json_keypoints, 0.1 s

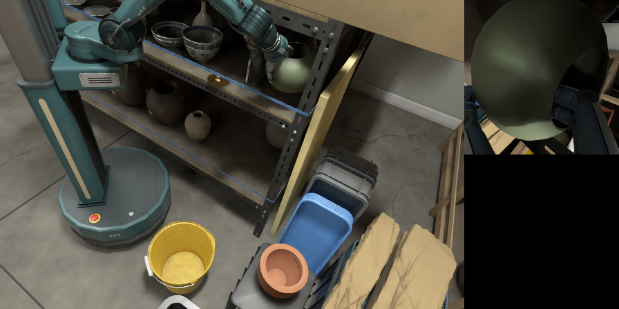R 659 -168 1000, 66 36 -66, 58 31 75, 49, tips 0 -73 116, 10 -10 99, -10 -10 97. Camera 276 -913 1424, 22 65 -73, 97 -21 11
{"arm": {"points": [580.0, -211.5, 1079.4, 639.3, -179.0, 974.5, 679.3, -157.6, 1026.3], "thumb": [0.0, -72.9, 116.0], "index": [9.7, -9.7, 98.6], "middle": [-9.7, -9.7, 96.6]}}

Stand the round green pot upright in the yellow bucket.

{"arm": {"points": [555.1, -223.2, 1093.1, 620.4, -187.5, 995.2, 651.1, -171.0, 1036.5], "thumb": [0.0, -59.7, 122.1], "index": [9.7, -11.6, 94.3], "middle": [-9.7, -12.6, 90.8]}}
